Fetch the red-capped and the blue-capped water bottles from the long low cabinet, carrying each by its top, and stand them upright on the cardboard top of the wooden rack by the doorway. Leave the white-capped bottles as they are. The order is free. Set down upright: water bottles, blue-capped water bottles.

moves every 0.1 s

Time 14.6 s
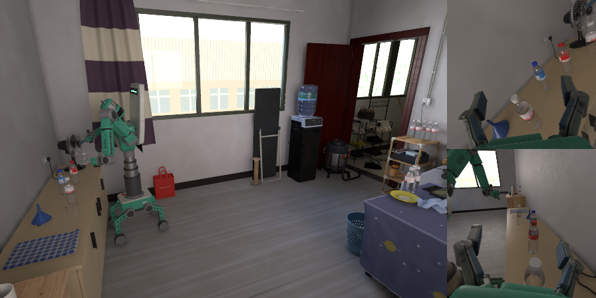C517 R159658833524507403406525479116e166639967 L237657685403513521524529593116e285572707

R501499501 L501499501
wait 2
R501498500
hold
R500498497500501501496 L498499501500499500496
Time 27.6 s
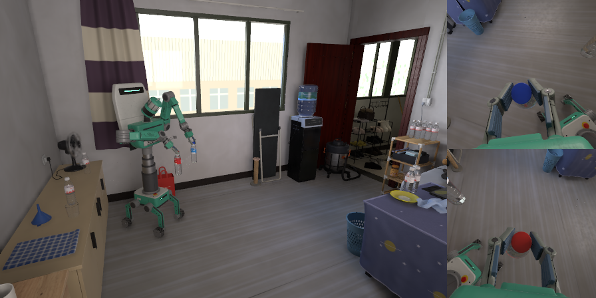C517 R399668776565575512518500402027e306612707 L423668853548575455432500427027e357553892

B500500549
B500500542
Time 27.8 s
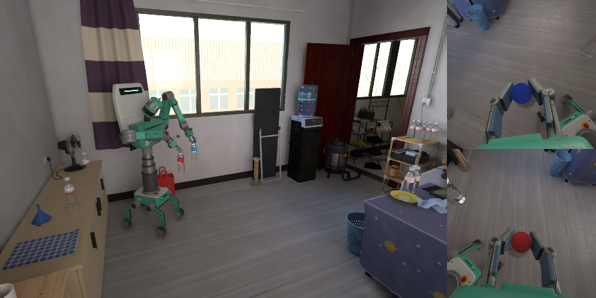C517 R405668784564575517525500403027e317612708 L423668862551575459437500422027e355553896

B500500536
B500500530
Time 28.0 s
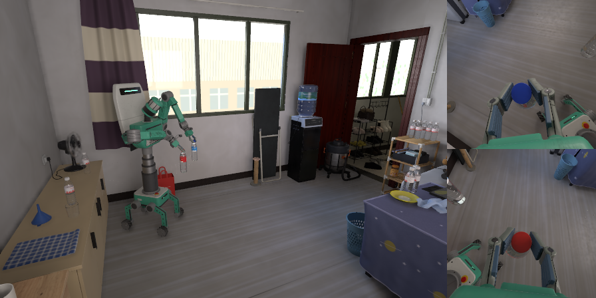C517 R408668789563575520530500405027e326612709 L423668869553575461441500419027e352553899

B500500523
B500500515
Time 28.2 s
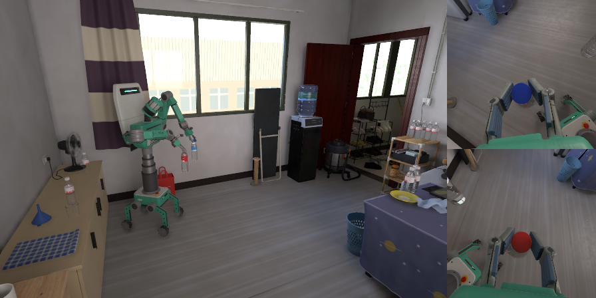C517 R410668793562575522533500406027e331612710 L422668873554575463444500417027e351553901

B500500508
hold
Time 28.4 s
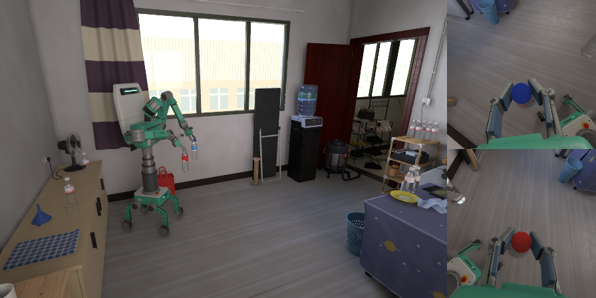C517 R411668794562575522534500406027e333612711 L422668874555575464444500417027e350553902

hold
hold
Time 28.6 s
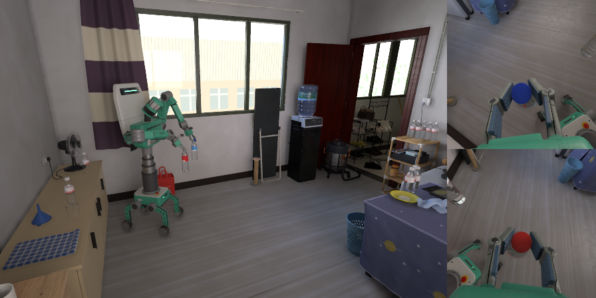C517 R411668794562575522534500406027e333612711 L422668874555575464445500417027e350553902

R498495501 L498496502
R498491501e501494500 L498491502e502494502
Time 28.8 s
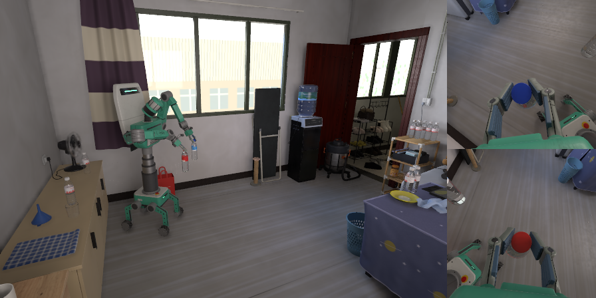C517 R411668793562575522534500406027e333612711 L422668874555575464445500417027e350553902

R499485502e501487501 L499485501e503488501
R499478502e501482501 L499479501e503482501
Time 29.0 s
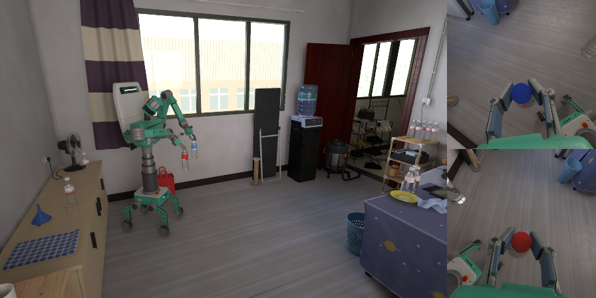C517 R411664794562575522534500406027e333609711 L422664873555575464444500417027e350551902

R498474501e500479500 L498475502e501479503
R498471501e499476500 L498471502e499477506
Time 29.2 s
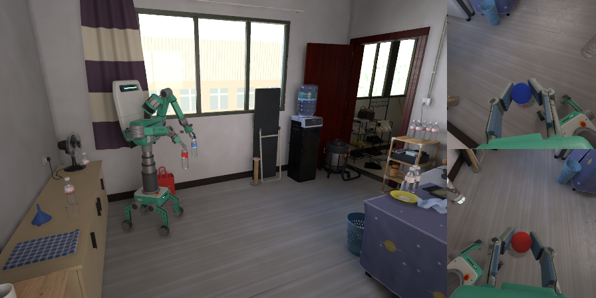C517 R411659793562575522534500406027e333605711 L422659874555575464444500417027e350546903

R498474501e500478501 L498474501e501479504
R499475502e501479500 L499475501e501480502
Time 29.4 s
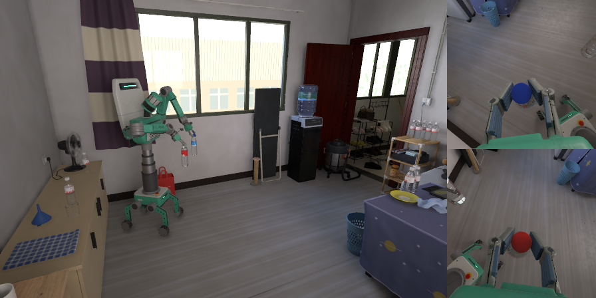C517 R411654793562575522534500406027e333599711 L422654873555575464444500417027e349541904

R499477501e501481500 L499478501e503481500
R499477501e501480500 L499478502e503480500
